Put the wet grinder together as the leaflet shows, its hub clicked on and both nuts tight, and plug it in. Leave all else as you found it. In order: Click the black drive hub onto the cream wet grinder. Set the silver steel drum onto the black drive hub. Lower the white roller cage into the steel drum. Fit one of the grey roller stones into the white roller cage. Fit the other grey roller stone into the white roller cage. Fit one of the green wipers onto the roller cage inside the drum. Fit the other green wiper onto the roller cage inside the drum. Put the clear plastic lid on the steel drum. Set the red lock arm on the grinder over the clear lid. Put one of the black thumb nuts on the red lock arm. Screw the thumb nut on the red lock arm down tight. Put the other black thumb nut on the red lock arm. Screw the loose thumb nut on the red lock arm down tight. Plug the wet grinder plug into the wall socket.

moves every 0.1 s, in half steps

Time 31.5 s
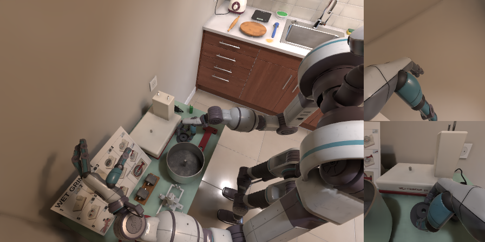C554 R513752401470587460420500560034t521520653i522595654m509554593e665722408 L442642323502488599591540503119t521514652i530370654m506370654e564712258

R498508499
R502500501 L500502500
hold
hold
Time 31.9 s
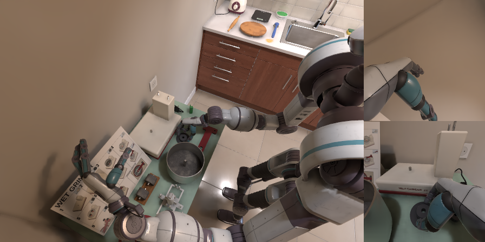C554 R513752401470587460420500560034t522520653i522595654m509554593e665722410 L442642323502488599591540503119t521514652i530370654m506370654e564712258

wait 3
Rt500503500i500498500
R499500497t500505500i500496500
hold
R500500500t500504500i500496500
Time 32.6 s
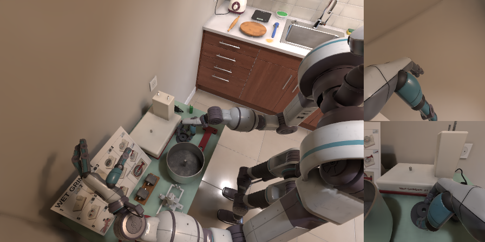C554 R513752401470587460420500560029t521523653i522593654m509554593e665722409 L442642323502488599591540503119t521514652i530370654m506370654e564712258

Rt500499500i501496500
R499502502t500507499i501493499m500500499
R500504500t501518496i502483497m500499496
R500506500t502529493i503475494
R500508500t502528493m500500496
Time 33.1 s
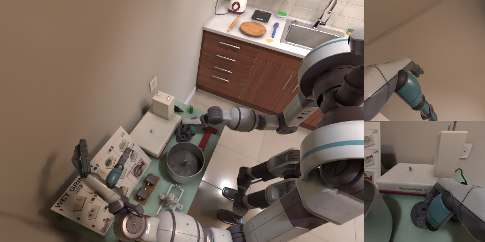C554 R513752401470587460420500560025t522526653i522589654m509554590e665722410 L442642323502488599591540503119t521514652i530370654m506370654e564712258

Rt502529493i504474493m500500496
Rm500500496
Rm500500496
R500506500m500500496
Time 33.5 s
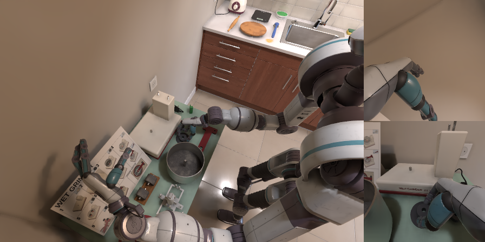C554 R513752401469587460420499560025t522526653i522589654m509554585e665722410 L442642323502488599591540503119t521514652i530370654m506370654e564712258

hold
Rm500500496
hold
hold
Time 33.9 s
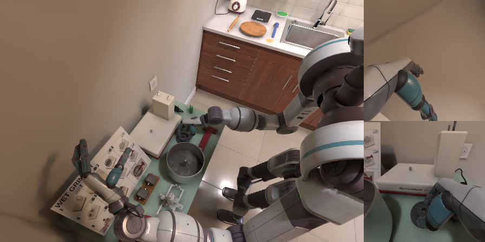C554 R513752401469587460420499560025t522526653i522589654m509554581e665722410 L442642323502488599591540503119t521514652i530370654m506370654e564712258

R500482500m500501498
R498454499
R496424499500506500500
R494410498500512500500
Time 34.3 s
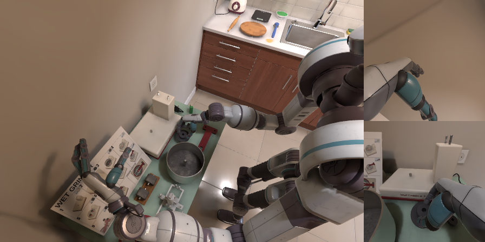C554 R513741401468587461422500563025t522526653i522589654m509555579e663722409 L442642323502488599591540503119t521514652i530370654m506370654e564712258

R489402501500514500500e459504503
R480396502500516500500e442502527
R469398504501518498500e424498542
R458402505499520497500e407496536
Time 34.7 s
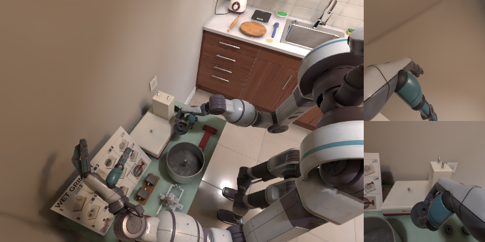C554 R507720401464587465430500572025t522526653i522589654m509555579e653723412 L442642323502488599591540503119t521514652i530370654m506370654e564712258

R444408508500520500500e393490540
R434420509500520500500e384486536
R421434509500520500500e377480538
R409448511500520500500e377472532
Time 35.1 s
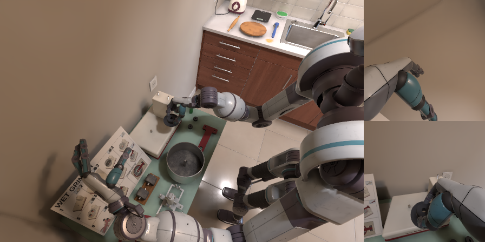C554 R492705403459586471442500581025t522526653i522589654m509555579e629720419 L442642323502488599591540503119t521514652i530370654m506370654e564712258

R402470513500518500500e388466531
R398490514500518500500e401464525
R404522514500518500500e419466525
R414544511500518500500e440474520
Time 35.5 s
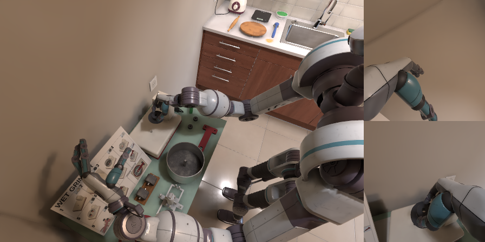C554 R471705406456587476453501588025t522526653i522589654m509555579e608713425 L442642323502488599591540503119t521514652i530370654m506370654e564712258

R438562508502516501500e466484514
R460566505501512503500e485486520
R482564504499508502500e503494516
R493552502499506502500e510502501
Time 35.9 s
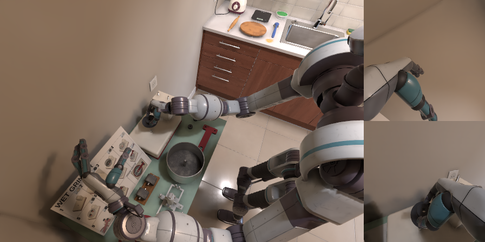C554 R463717407455587480460500592025t522526653i522589654m509555579e602710428 L442642323502488599591540503119t521514652i530370654m506370654e564712258

R500538500
R502524501
hold
hold
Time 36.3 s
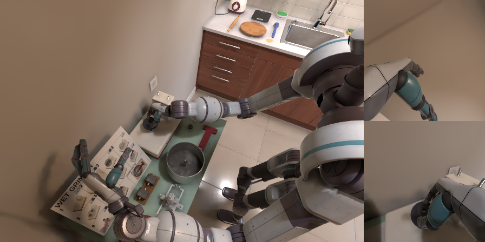C554 R463722407454587480461500592025t522526653i522589654m509555579e604711428 L442642323502488599591540503119t521514652i530370654m506370654e564712258

hold
hold
R499514497
R498526495
R499532496
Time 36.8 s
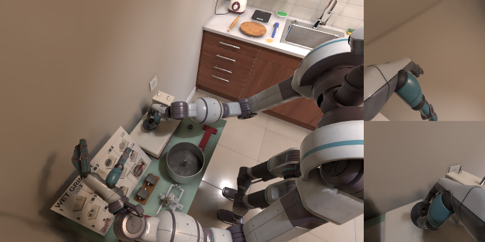C554 R463725407454587480461500592025t522526653i522589654m509555579e605711427 L442642323502488599591540503119t521514652i530370654m506370654e564712258

R498524499
R500518500
R500512500
hold
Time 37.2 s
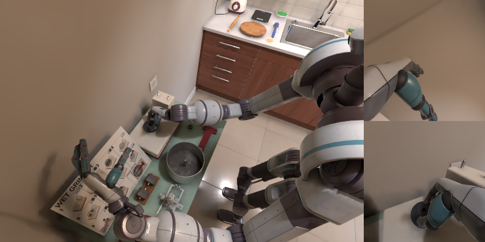C554 R463729407454587480461500592025t522526653i522589654m509555579e606712426 L442642323502488599591540503119t521514652i530370654m506370654e564712258

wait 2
R500502500
R500504500
R500508500
R500512500
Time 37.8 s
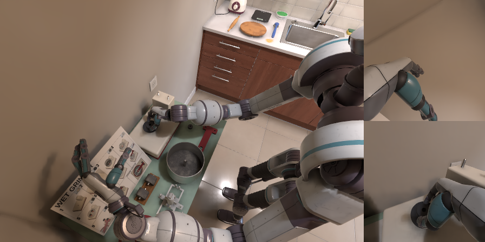C554 R463730407454586480461500592025t522526653i522589654m509555579e606712426 L442642323502488599591540503119t521514652i530370654m506370654e564712258

R500500500
Rt502523495i503478495m500501500
Rt502522495i503480496m500501501
hold
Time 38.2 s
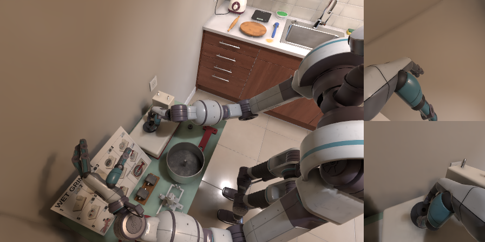C554 R463730407454587480461500592026t523527653i522590654m509556579e606712426 L442642323502488599591540503119t521514652i530370654m506370654e564712258

hold
hold
hold
R500504500
R497506501
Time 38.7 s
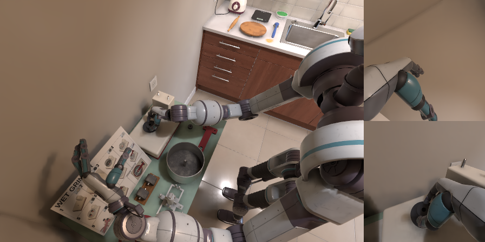C554 R463730407454586480461500592026t523527653i522590655m509556580e606712426 L442642323502488599591540503119t521514652i530370654m506370654e564712258

R498510499
R499510497t500518496i502481496m500499501
R501510496t499513498i501486498m500499502
R503510499t499508499i501490498m500499503
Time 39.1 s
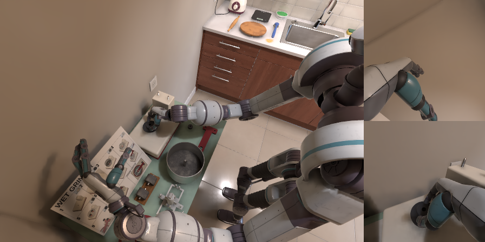C554 R463730407454586480461500592025t524527653i522591655m509555581e606712425 L442642323502488599591540503119t521514652i530370654m506370654e564712258

Rt498503500i501494499m500499504
R501508503m500500504
R497508501m500500504
Rt496504499m500500503
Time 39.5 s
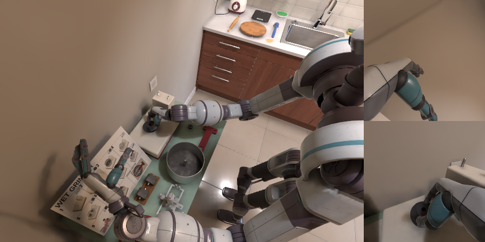C554 R463730407454586480461501592026t524526653i522591655m509555586e607712426 L442642323502488599591540503119t521514652i530370654m506370654e564712258

R498510499
R499510497
hold
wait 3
R500508500
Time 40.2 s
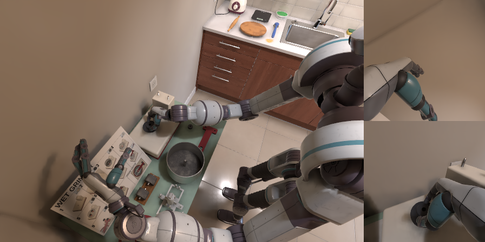C554 R463730407454586480461501592026t524526653i522592655m509554587e606712425 L442642323502488599591540503119t521514652i530370654m506370654e564712258

R499506497
hold
R498504499
R499502502
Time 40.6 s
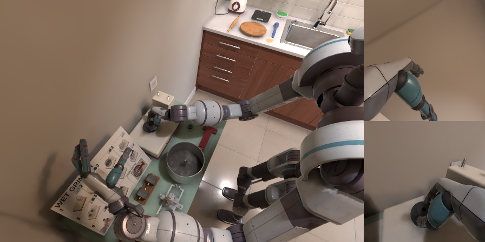C554 R463730407454586480461501592026t523526653i522592655m509554587e606712425 L442642323502488599591540503119t521514652i530370654m506370654e564712258

R501502503
R504502501
R504500499
R503502499
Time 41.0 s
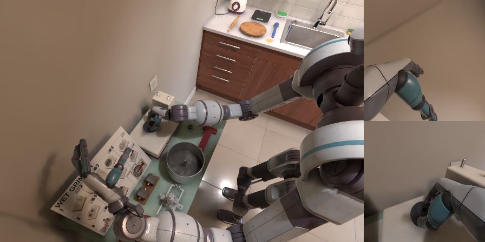C554 R463730407454586480461500592026t522526653i522591655m509554587e607712425 L442642323502488599591540503119t521514652i530370654m506370654e564712258

R500506500
hold
R500508500
R498508499
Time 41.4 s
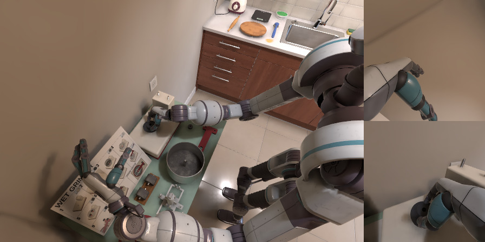C554 R463730407454586480461500592026t522526653i522591655m509554587e607712425 L442642323502488599591540503119t521514652i530370654m506370654e564712258

R498506499
R497504497
hold
R495502496
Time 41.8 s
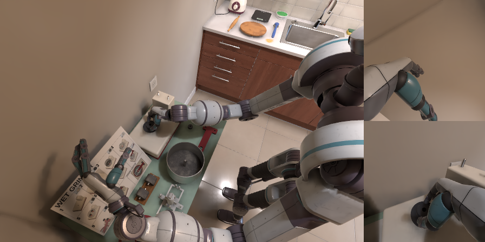C554 R463730407454586480461500592026t521526653i522591655m509554587e606712425 L442642323502488599591540503119t521514652i530370654m506370654e564712258

R494502498
hold
R498500499
R499500502
R499504504
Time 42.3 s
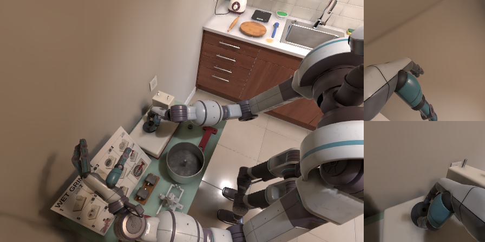C554 R463730406454587480461500592026t521526653i522591655m509554587e606712425 L442642323502488599591540503119t521514652i530370654m506370654e564712258

hold
R500506500
R502506501
R502508501
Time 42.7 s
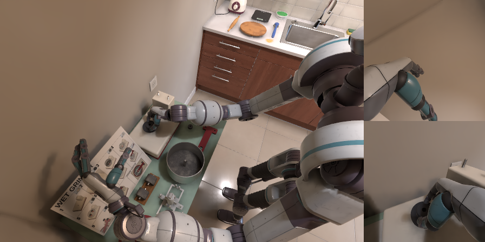C554 R463730407454586480461500592026t521525653i522591655m509554587e606712425 L442642323502488599591540503119t521514652i530370654m506370654e564712258

hold
R499504502
hold
R501502503
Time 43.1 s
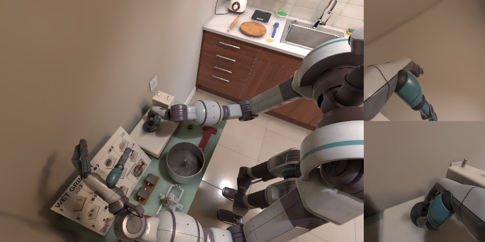C554 R463730407454586480461501592027t522525653i522591655m509554587e606712425 L442642323502488599591540503119t521514652i530370654m506370654e564712258

R503500503
R501502504
R501500503
R503498499
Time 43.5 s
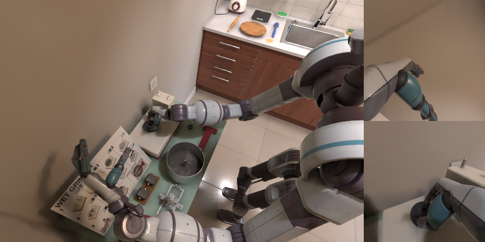C554 R463730408454586480461500592026t521525653i522591655m509554587e606712425 L442642323502488599591540503119t521514652i530370654m506370654e564712258

R503502497
R501506498t501505500m500500501
hold
R500508500
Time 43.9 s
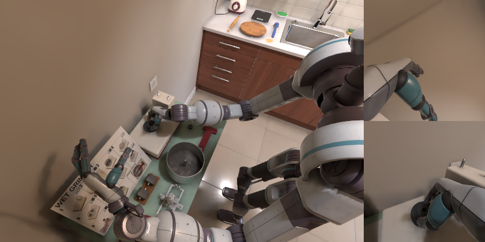C554 R463730408454586480461500592026t521525653i522591655m509554588e607713425 L442642323502488599591540503119t521514652i530370654m506370654e564712258

R499508497
R499506497
R499504496
hold
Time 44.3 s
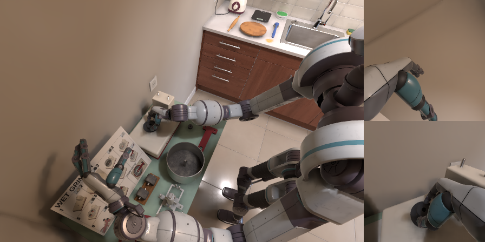C554 R464730407454586480461500592026t522526653i522591655m509554588e607713425 L442642323502488599591540503119t521514652i530370654m506370654e564712258

R499502496
R500500494
R499502496
R499500497
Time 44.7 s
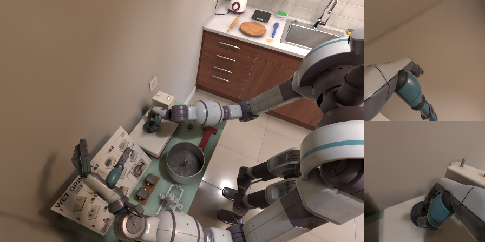C554 R464730406454586480461500592026t522526653i522591655m509554588e607713424 L442642323502488599591540503119t521514652i530370654m506370654e564712258

R498500499
R498502499
R499506502
hold
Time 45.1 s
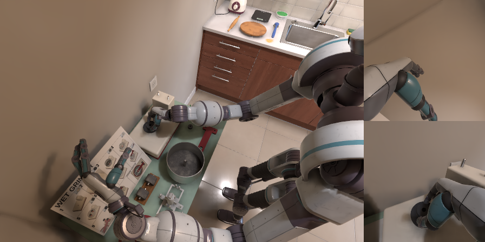C554 R463730406454586480461500592026t522525653i522591655m509554588e607713424 L442642323502488599591540503119t521514652i530370654m506370654e564712258

hold
R500506500
R498504499
R496504501
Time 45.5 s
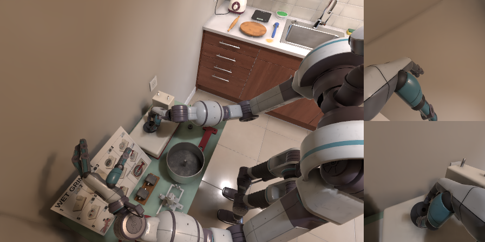C554 R463730406454586480461500592026t522525653i522591655m509554588e607713424 L442642323502488599591540503119t521514652i530370654m506370654e564712258

hold
R496502499
R496500499
hold
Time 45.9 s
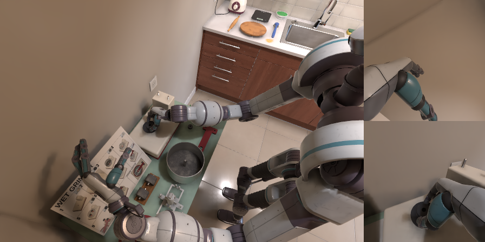C554 R463730406454587480461500592026t522525653i522591655m509554588e606713424 L442642323502488599591540503119t521514652i530370654m506370654e564712258

R496500501
hold
R499502502
R502506501
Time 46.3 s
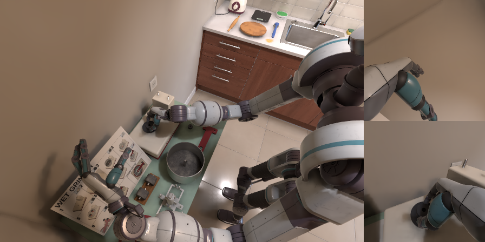C554 R462730406454586480461500592026t522525653i522591655m509554588e606713424 L442642323502488599591540503119t521514652i530370654m506370654e564712258

R502506501
hold
R500506500
hold
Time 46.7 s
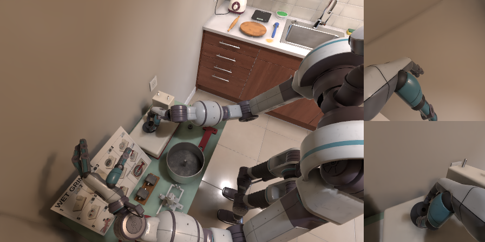C554 R463730406454586480461500592026t523525653i522591655m509554588e606713424 L442642323502488599591540503119t521514652i530370654m506370654e564712258

R499504504
hold
R499502502
R499500502
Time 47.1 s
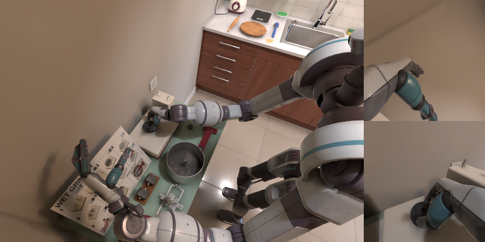C554 R462730407454586480461500592027t523525653i522591655m509554588e606713424 L442642323502488599591540503119t521514652i530370654m506370654e564712258

R497502503
R499500504t498505499
R503500503
R501502503
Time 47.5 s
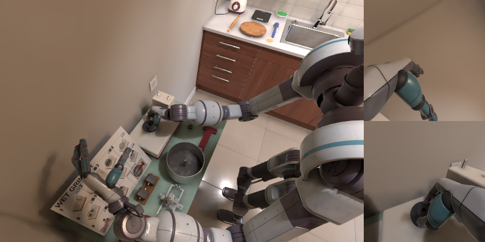C554 R463730408454587480461500592027t522525653i522591655m509554588e606713424 L442642323502488599591540503119t521514652i530370654m506370654e564712258

R500506500
hold
R501506498
hold
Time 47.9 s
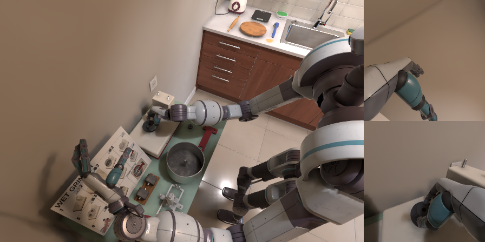C554 R462730408454586480461500592026t522525653i522591655m509554588e606713424 L442642323502488599591540503119t521514652i530370654m506370654e564712258

hold
R502504501
hold
R504502499
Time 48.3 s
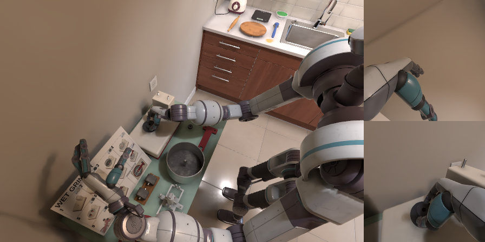C554 R463730408454586480461500592026t522525653i522591655m509554588e606713424 L442642323502488599591540503119t521514652i530370654m506370654e564712258

R504500499
R502500501
R502498501
hold
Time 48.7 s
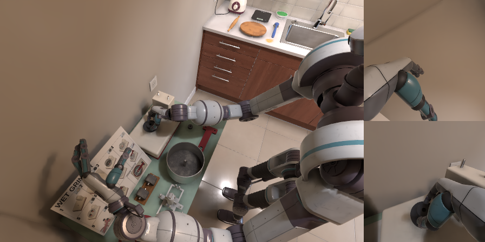C554 R463730408454586480461500592026t522525653i522591655m509554588e607713424 L442642323502488599591540503119t521514652i530370654m506370654e564712258

R500504500
R500506500
R500508500
hold
